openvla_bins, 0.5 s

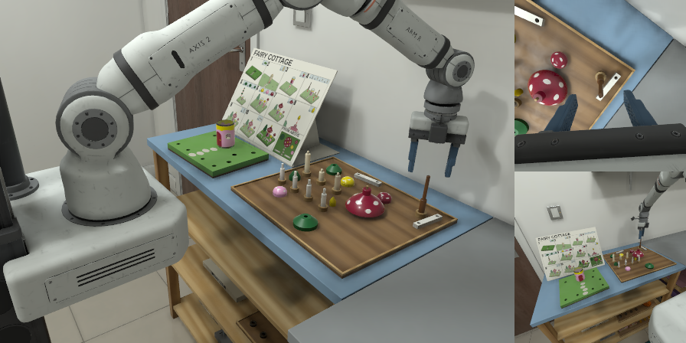R 382 -7 959, 0 90 44, 94 15 -30, 66. Base. Camera 1342, 1 -90 -44

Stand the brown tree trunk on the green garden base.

128 173 150 128 128 128 66 128 128 128
